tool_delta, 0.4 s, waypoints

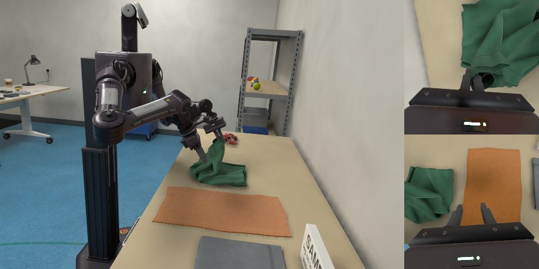R 35 434 1079, 52 85 4, 6 0 -100, 42. L 133 456 1373, 48 88 -7, -87 48 12, 5. Base. Camera 1417, 2 29 96, 100 -6 0

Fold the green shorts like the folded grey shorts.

R500500500 L501486531478500500501 B500500500
